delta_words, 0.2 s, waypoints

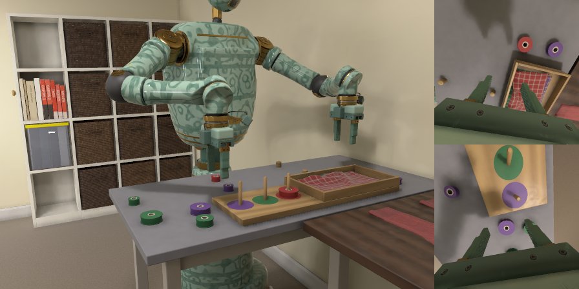R -4 259 941, 0 100 -1, 42 -1 -91, 75. L 443 236 1238, -1 100 0, 44 0 -90, 62. Base. Camera 1155, 0 20 98, 100 2 0

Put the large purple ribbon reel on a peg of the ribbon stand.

R left 29 down 15 near 8 tipaway 0 L right 0 tipaway 0 B500500500
